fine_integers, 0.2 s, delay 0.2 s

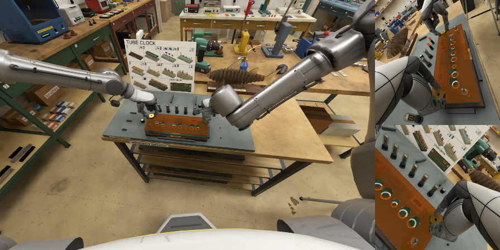R 551 -120 86, -1 1 -100, 100 6 -1, 10, tips 16 33 134, 17 68 135, 7 48 68, -12 47 60. L 600 139 84, 0 0 -100, -24 97 0, 8, tips 16 -34 134, 16 -69 135, 7 -48 68, -11 -45 61. Base. Head -4 50. Camera 132 -6 555, 64 -5 -77, -7 -100 0
55112,-11979,8557,-21458,-22838,-7,963,1563,3256,13372,1687,6833,13510,705,4845,6755,-1154,4688,6007,60021,13942,8397,-3860,31161,53,819,1582,-3375,13377,1644,-6868,13482,729,-4761,6836,-1073,-4524,6101,0,0,0,-709,8685

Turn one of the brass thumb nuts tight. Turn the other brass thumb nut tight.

55142,-11973,8494,-28253,-13678,92,0,1769,4487,12968,1831,5595,13116,706,4936,6769,-1145,4675,5985,60165,14104,8432,7574,30550,45,0,1692,-4433,13077,1821,-5687,13124,727,-4910,6787,-1072,-4694,6020,10,-15,-6,-699,8683
